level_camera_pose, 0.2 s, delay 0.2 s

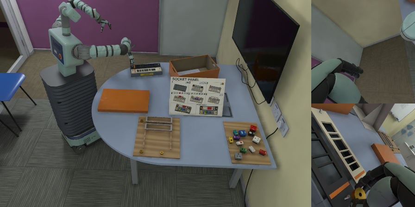R -205 1335 1979, -1 100 -1, 41 0 -91, 16, tips 12 22 104, 20 50 106, 5 52 105. L -443 1087 2161, 0 100 0, -77 0 -63, 81, tips 13 10 103, 18 -89 104, 3 -89 105. Base. Camera 1419, 1 68 73, 100 -2 0
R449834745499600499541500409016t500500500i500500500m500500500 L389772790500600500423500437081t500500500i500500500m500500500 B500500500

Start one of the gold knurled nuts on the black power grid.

R450835745500600500541500409001t503519494i498490497m500492497
